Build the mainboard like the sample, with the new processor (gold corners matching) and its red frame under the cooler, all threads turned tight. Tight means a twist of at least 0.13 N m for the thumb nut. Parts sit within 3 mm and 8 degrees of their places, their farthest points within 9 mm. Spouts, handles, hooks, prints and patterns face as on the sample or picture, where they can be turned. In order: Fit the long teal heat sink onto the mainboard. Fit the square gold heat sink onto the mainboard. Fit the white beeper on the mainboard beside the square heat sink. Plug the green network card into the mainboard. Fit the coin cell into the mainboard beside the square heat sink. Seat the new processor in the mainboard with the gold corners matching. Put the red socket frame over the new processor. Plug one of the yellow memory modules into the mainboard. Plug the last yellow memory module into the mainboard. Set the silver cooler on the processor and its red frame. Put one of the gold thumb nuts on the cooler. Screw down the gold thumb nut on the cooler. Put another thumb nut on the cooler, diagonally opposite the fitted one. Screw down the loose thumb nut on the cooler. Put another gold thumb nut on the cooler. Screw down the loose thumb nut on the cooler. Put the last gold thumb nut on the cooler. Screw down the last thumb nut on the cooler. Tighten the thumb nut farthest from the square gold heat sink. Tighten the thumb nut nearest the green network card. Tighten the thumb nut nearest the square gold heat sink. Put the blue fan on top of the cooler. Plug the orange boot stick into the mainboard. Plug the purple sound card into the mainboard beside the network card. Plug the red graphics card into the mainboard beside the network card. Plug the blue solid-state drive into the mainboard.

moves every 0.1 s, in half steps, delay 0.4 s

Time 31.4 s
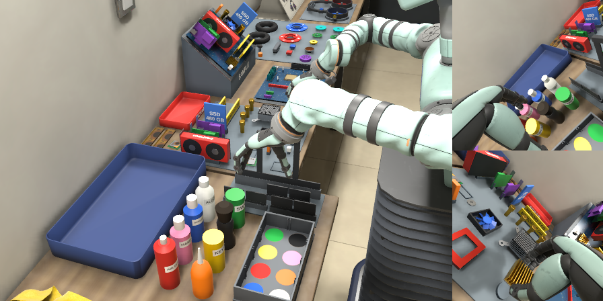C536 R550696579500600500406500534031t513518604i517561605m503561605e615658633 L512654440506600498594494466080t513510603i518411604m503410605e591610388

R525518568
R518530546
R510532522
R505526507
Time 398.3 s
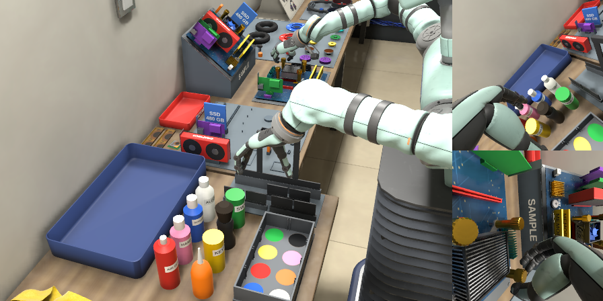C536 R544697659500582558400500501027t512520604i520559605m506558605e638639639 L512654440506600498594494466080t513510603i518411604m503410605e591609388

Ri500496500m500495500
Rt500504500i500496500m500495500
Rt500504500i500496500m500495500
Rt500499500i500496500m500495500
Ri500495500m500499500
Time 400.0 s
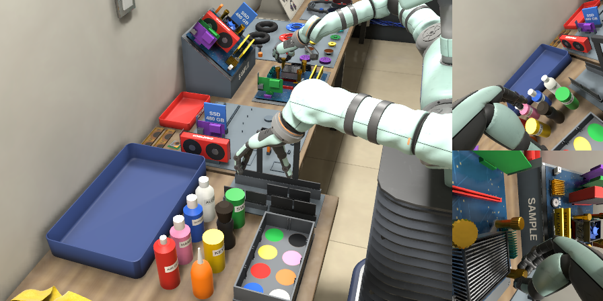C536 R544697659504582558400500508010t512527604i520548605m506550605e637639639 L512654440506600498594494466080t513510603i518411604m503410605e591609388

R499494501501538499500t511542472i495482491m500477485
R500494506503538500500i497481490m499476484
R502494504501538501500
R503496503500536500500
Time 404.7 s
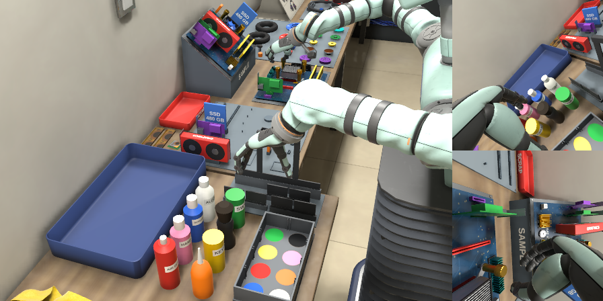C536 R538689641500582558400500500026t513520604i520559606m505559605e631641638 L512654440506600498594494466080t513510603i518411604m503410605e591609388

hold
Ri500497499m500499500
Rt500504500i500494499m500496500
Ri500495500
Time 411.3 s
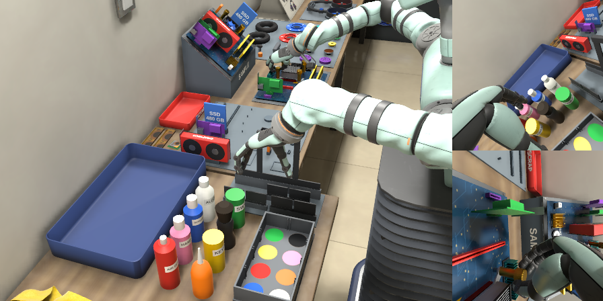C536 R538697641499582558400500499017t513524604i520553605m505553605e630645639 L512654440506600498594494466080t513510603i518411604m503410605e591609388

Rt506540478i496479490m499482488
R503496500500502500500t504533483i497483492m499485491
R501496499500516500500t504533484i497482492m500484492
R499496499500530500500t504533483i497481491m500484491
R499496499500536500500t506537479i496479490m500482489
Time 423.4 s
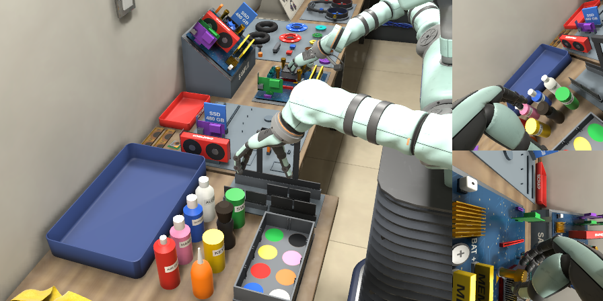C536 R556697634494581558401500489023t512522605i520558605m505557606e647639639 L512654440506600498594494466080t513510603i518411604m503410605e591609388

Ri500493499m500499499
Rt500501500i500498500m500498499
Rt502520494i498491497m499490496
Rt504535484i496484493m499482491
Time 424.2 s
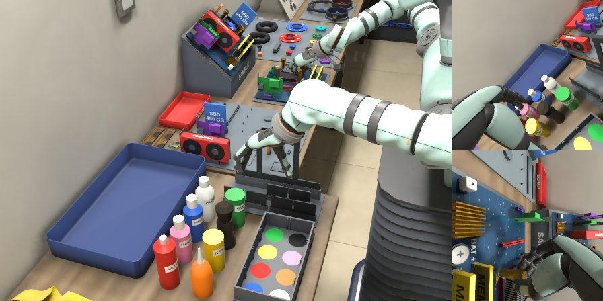C536 R556697634494581558401500489011t513526604i520549606m505550606e647638639 L512654440506600498594494466080t513510603i518411604m503410605e591609388

R499494504500538500500t508543472i500475487m499476485
R500496503500538500500t508543471i497477488
R500496503501538501500i495479489
R500496503503538500500t509542474i495482491m498477486
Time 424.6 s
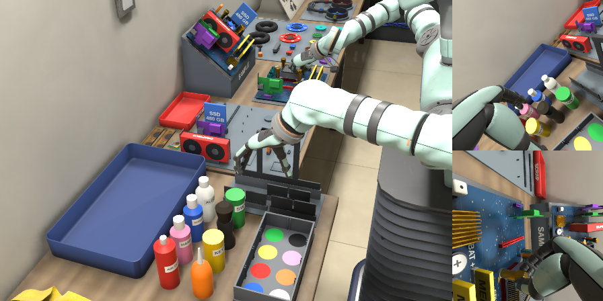C536 R556697634502582557400500504010t511526604i516549605m505549606e644641639 L512655440506600498594494466080t513510603i518411604m503410605e591609388

R500496503501540499500t510542473e450516493
R502496504500540500500t511544470i495482490m497476484
R503496503500536500500m498476485
R504496501501522499500
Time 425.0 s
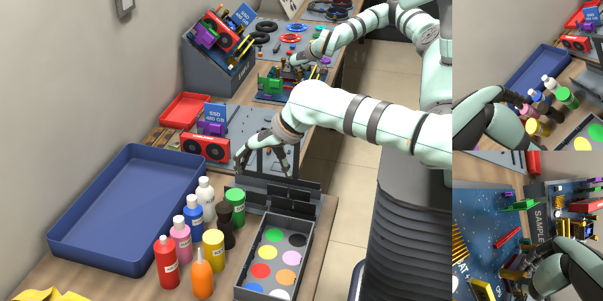C536 R555697634518582554405499532009t509526604i521545604m506549605e636647639 L512655440506600498594494466080t513510603i518411604m503410605e591609388

hold
R506494502
Rt514543470m498475484
R504496501500500500500
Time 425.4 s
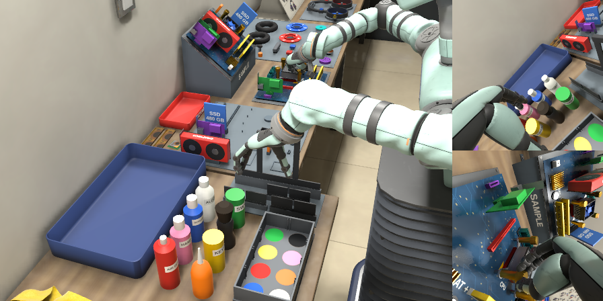C536 R555697634531582548417499555008t508526604i520545604m505550605e626650638 L512655440506600498594494466080t513510603i518411604m503410605e591609388

hold
hold
hold
R503496500500500500500
hold
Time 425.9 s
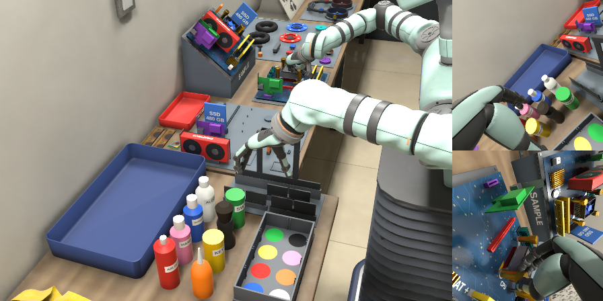C536 R555697634532582548417499556008t508527604i520545604m505550606e625650637 L512654440506600498594494466080t513510603i518411604m503410605e591609388

hold
Rt515543469
R503496500500500500500
hold
hold
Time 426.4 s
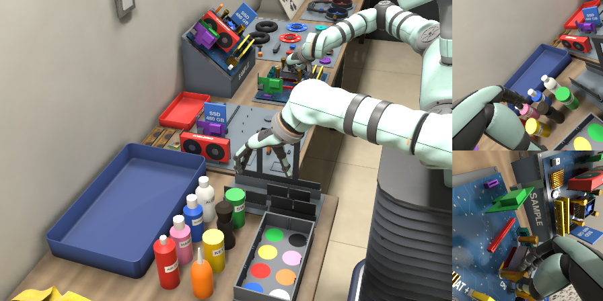C536 R555697634531582548417499556008t508527604i520545604m505550606e625650637 L512654440506600498594494466080t513510603i518411604m503410605e591609388

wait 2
Rt509528488i498490495m499485492
Rt501503500i500499500m500498500
Rt500499500i500501500m500501500
Rt500499500i500502500
Rt500499499i500502500m500501499
R503498500t500498499i500503500m500502499
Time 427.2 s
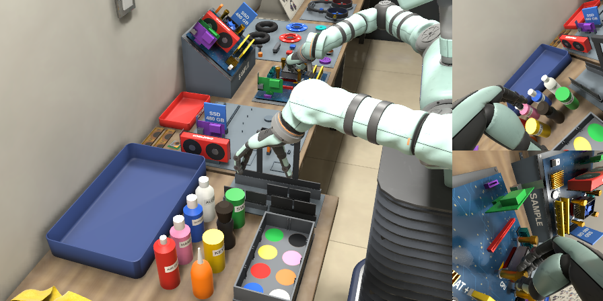C536 R555697634531582548417499555009t510526604i521545604m506550606e626650637 L512654440506600498594494466080t513510603i518411604m503410605e591609388

Rt502494499i500509500m500507499
Rt502495500i500512500m500508499
Rt503497501i499510501m500505500
Rt502500501i499504501m500501500
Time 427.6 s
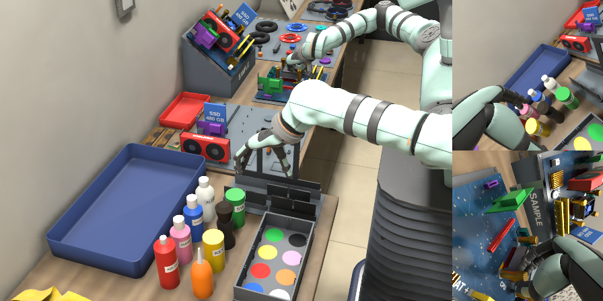C536 R555697634531582548417499556014t509524604i521547604m506553606e625650637 L512654440506600498594494466080t513510603i518411604m503410605e591609388

hold
Rt501501500
Rm500499500
Rt500501500
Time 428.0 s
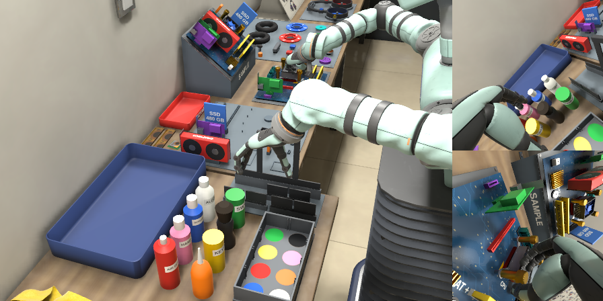C536 R555697634531582548417499556028t512519604i520559605m506560605e625650637 L512654440506600498594494466080t513510603i518411604m503410605e591609388

hold
R503498500501494499500
R506498502500482497500
R509496502499470499500
R507496501500464500500
R506498500501462501500
R506498500500462500500
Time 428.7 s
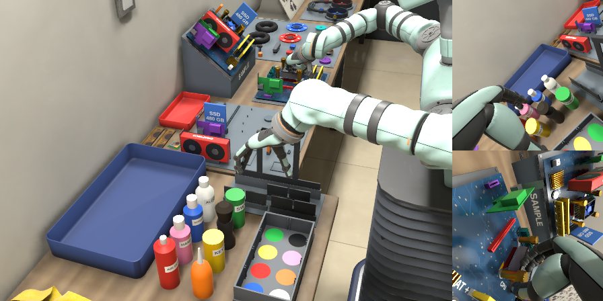C536 R555697634531582549416499554025t513520604i520558605m506558605e626650637 L512654440506600498594494466080t513510603i518411604m503410605e591609388

R504498498500462500500
R504496498499462501500
R507496498499464501500
R506498500500464500500
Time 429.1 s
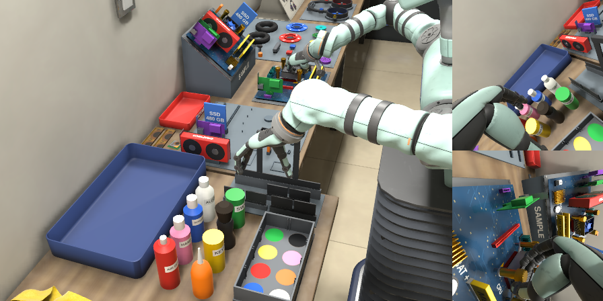C536 R556697634518581555405500531025t513521604i520558605m506558605e634647639 L512654440506600498594494466080t513510603i518411604m503410605e591609388

R506498500500470500500
R503496500499484501500
hold
hold
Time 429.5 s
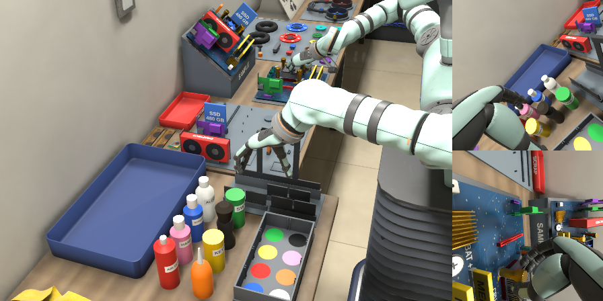C536 R556697634501581558400500503025t513521604i520558605m506558605e644642639 L512654440506600498594494466080t513510603i518411604m503410605e591609388

Rt500504500i500496500m500495500
hold
Rt500504500i500495500m500495500
Rt500504500i500495500m500495500
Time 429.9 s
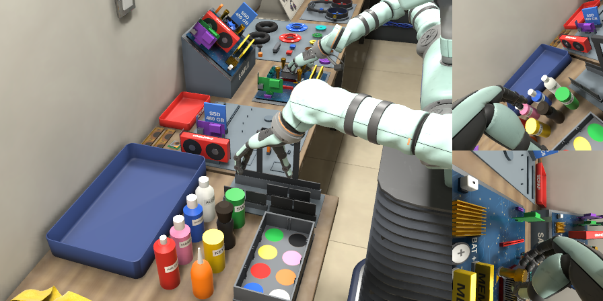C536 R556697634493581558401499489025t513521604i520558605m506558605e648639639 L512654440506600498594494466080t513510603i518411604m503410605e591609388

Rt500499500i500495500m500495500
Ri500495500m500495500
Rt500501500i500498500m500499500
R503498500t502518494i499493497m499493496
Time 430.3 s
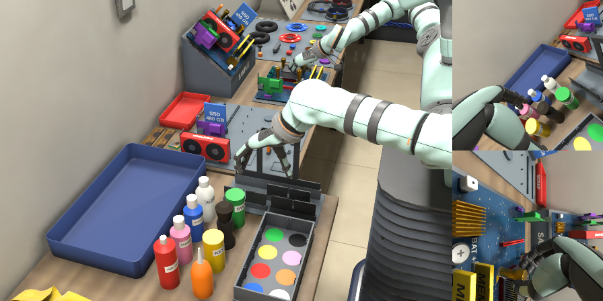C536 R556697634493582557401499489017t513524604i520554605m506553605e648639639 L512654440506600498594494466080t513510603i518411604m503410605e591609388

Rt504535484i497485493m499485491
Rt507545471i496478488m498478486
R501498499500508500500t507543472
R501498499500522500500t506542473
R499496499500534500500
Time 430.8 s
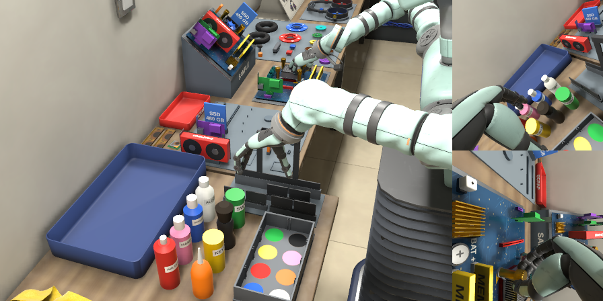C536 R556697634493582557401499489013t513524604i520550605m505550605e648639639 L512654440506600498594494466080t513510603i518411604m503410605e591609388

R497496500501538499500m498478486
R499496501501538499500
R499496501500538500500t510542472i496481490
R499496501500538500500
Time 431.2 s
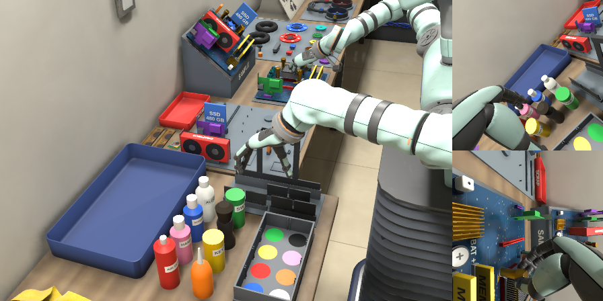C536 R556697634497582558400499496010t512527604i520549605m506550605e646640639 L512654440506600498594494466080t513510603i518411604m503410605e591609388

R500496503501538499500e451516494
R500494503501538499500t512543471i496484492
R500494503501538499500
R503494503501530501500
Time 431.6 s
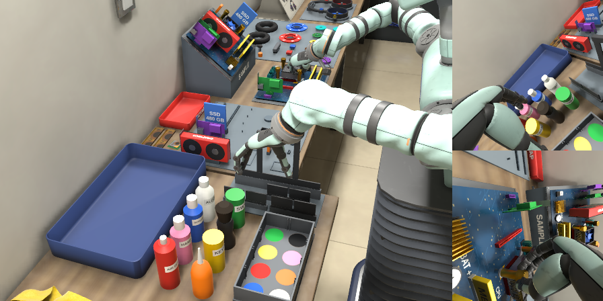C536 R556697634514582556403500525009t509526604i520546603m505549604e637647639 L512655440506600498594494466080t513510603i518411604m503410605e591609388

R503494500501516501500
R504494501501506499500
Rt515543471
hold
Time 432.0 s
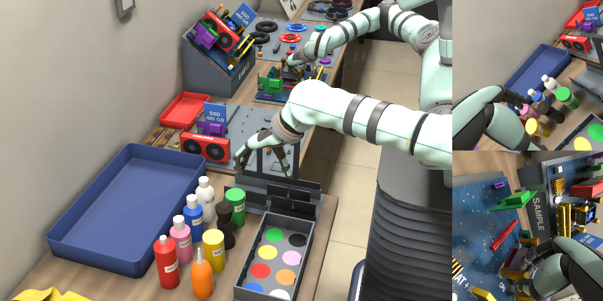C536 R555698634529582549414500551008t507526604i520545603m505549604e627650638 L512655440506600498594494466080t513510603i518411604m503410605e591609388

R503496500500500500500
hold
Rt516544470
hold
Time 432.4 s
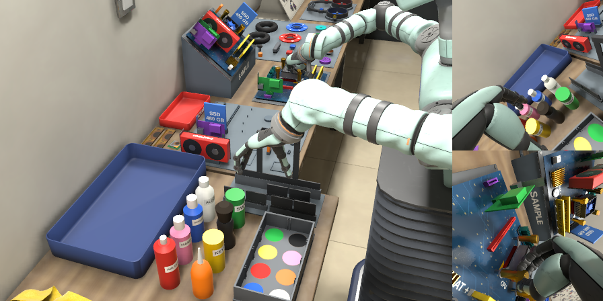C536 R555698634532582548418499557008t507526604i520545603m505549604e625651637 L512654440506600498594494466080t513510603i518411604m503410605e591609388

R501496499500500500500
hold
hold
Rt517544469
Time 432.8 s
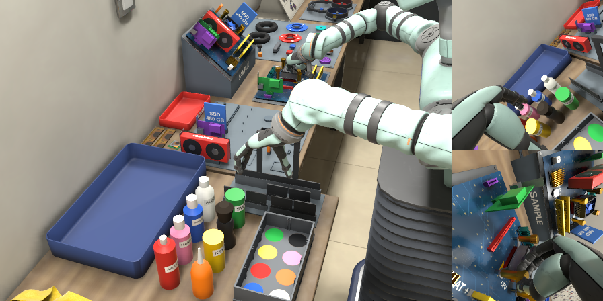C536 R555698634531582547417499556008t507526604i520545603m505549604e626651637 L512654440506600498594494466080t513510603i518411604m503410605e591609388

R503496500t515538479i497488495m499483491
R503496500501502499500t505514496i499496498m500494497
R504494501501504496500t499500500i500501500m500501500
Rt500499500m500501500
Rt500498500i499502500m500501500
Rt500498499i500502500m500501499
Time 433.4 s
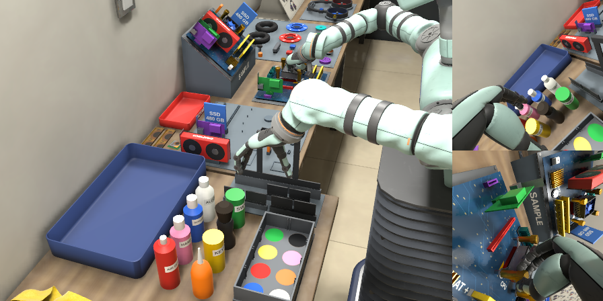C536 R555698634531582548417499556009t508526604i521545603m505549604e626651638 L512654440506600498594494466080t513510603i518411604m503410605e591609388

R504496501t501494499i500506500m500505499 L504496501
Rt503494500i500511501m500509500
Rt504497501i499513502
Rt504500501i499507502m500503501
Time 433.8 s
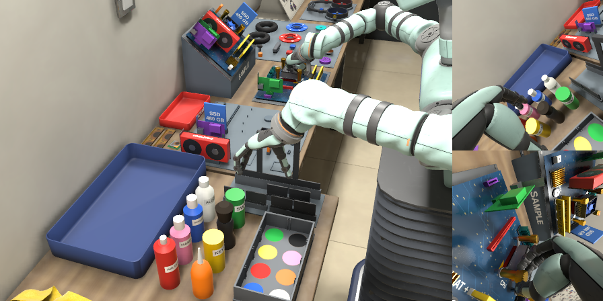C536 R555697634533582547418500557014t507524604i521548603m505552605e625650637 L512655440506600498594494466080t513510603i518411604m503410605e591609388

Ri499501501m500499501
R503496500
R503492500m500499500
R503486500
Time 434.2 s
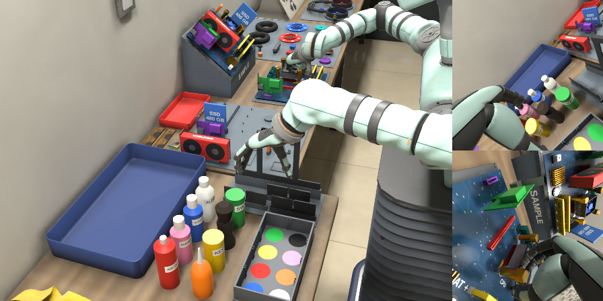C536 R556697634533582547418500557029t510519604i521560605m505560605e625650637 L512654440506600498594494466080t513510603i518411604m503410605e591609388

R501480499
R501480499
R503482500
R503488500
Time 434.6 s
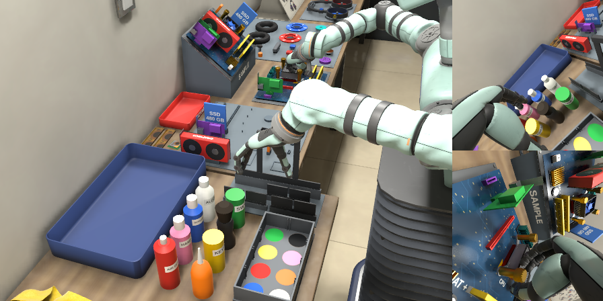C536 R556696635533582547418500557027t512520604i520559605m505559605e625650637 L512654440506600498594494466080t513510603i518411604m503410605e591609388

hold
hold
hold
Rt501497501i500504501m500502501
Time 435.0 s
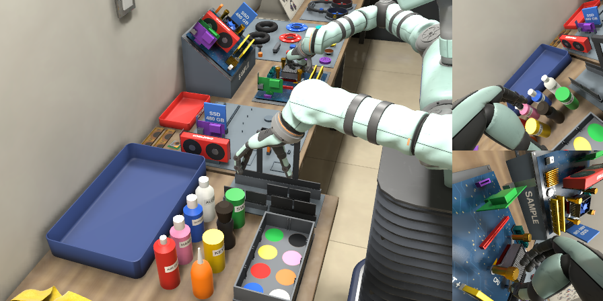C536 R556693634533582547418500557027t512520604i520559605m505559605e625648638 L512654440506600498594494466080t513510603i518411604m503410605e591609388

Rt500488502i500514502m500510502
Rt500478501i499522501m499520502
Rt500474498i498525498m498526500
Rt501481497i498518497m498522498
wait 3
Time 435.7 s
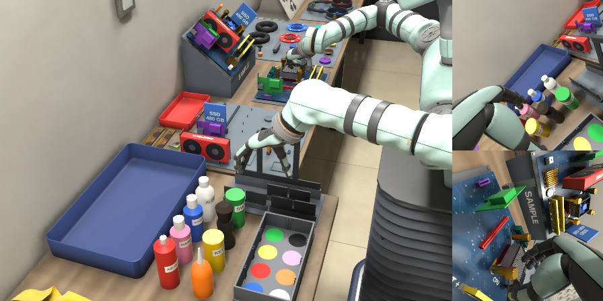C536 R556693634533582547418500557049t512509606i520572607m505568607e625648638 L512654440506600498594494466080t513510603i518411604m503410605e591609388

R501480496t500502501i500497501m500498500
R496466489499500501500t500508501i500495501m500492500
R490468469493498505500t500510501i500495500m500489500
R480478447489498506500t500504501i500498500m500495500
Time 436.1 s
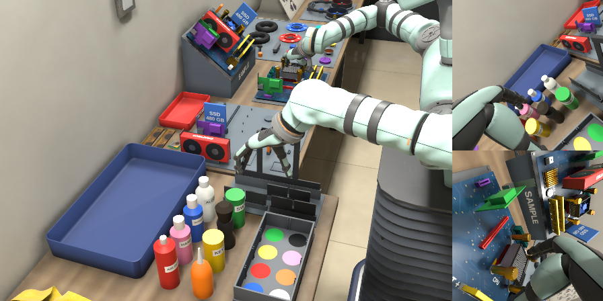C536 R556693634533582547418500557081t513490604i518588605m503589605e625648638 L512654440506600498594494466080t513510603i518411604m503410605e591609388

R471490427486498507500t500502500i500501499m500496500
R466498414482496508500t500501500i500503498
R465502410481496510500i500508498
R465504407481496510500t499501499
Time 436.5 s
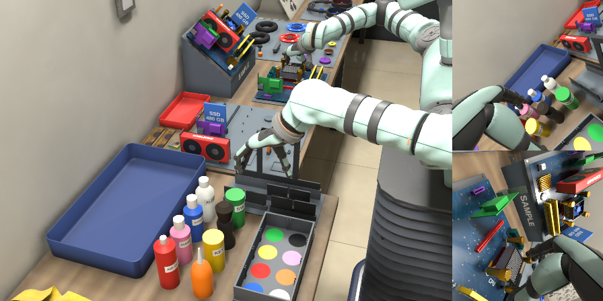C536 R554688631531583546417500556074t513495604i518581607m503583605e624646637 L512654440506600498594494466080t513510603i518411604m503410605e591609388

R465504407481496510500t500503500i500503499m500498500
R465504410482496511500t500520500i500487502m500492499
R465502410482494511500t500501500i500497500m500500499
R466502409481494513500t500496499i500499499m500502500e450526463
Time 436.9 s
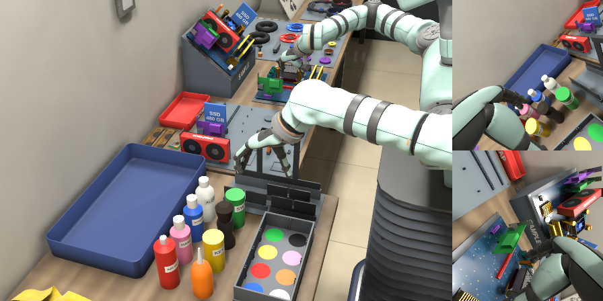C536 R547688613525590536416502554068t513499605i517580607m503579605e613648633 L512655440506600498594494466080t513510603i518411604m503410605e591609388

R466504409481494513500i500503498
R465504410481494513500t500499500i500501500m500501501
R465504410481492513500t500498500i500499500m500501500
R466506411482492511500
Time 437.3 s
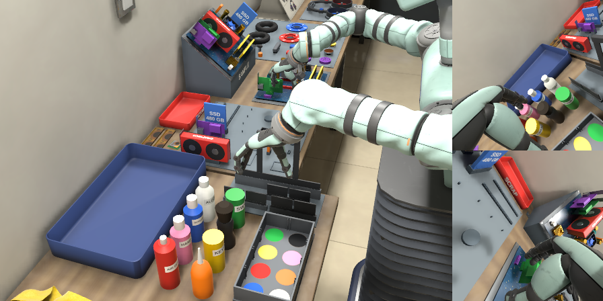C536 R538689592517595524414503551054t513509605i517577607m503574605e600650626 L512655440506600498594494466080t513510603i518411604m503410605e591609388

R471510418484494512500e466538454
R474518429485494511500
R483532453491496508500
R491542474495498506500
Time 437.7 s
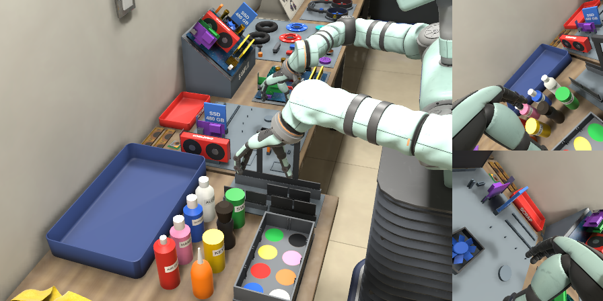C536 R529691572508599511412502547065t513502605i518580606m503578605e589655617 L512655440506600498594494466080t513510603i518411604m503410605e591609388

R496538489
R501526499499498501500
R504510501
hold
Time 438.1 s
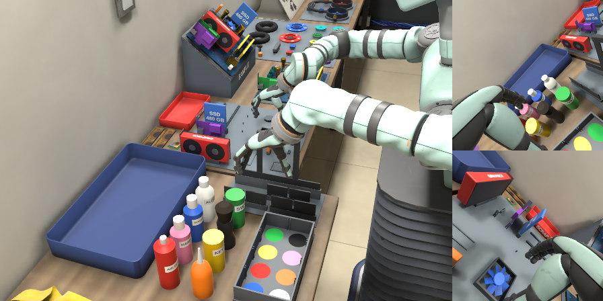C536 R523696556501600502410500543066t513500605i517579606m503579605e583662608 L512655440506600498594494466080t513510603i518411604m503410605e591609388

hold
hold
hold
hold
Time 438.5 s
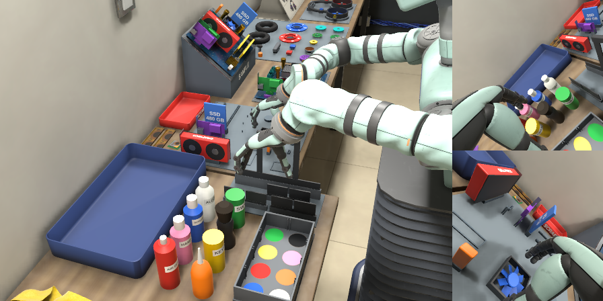C536 R522703554500600501409500542066t513500605i517579606m503579605e584667607 L512655440506600498594494466080t513510603i518411604m503410605e591609388

R503498503
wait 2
R501496501
hold
R501498501
R503508500
R503520500
R501522501
R501518501497500500500t500502500i500499500m500497500
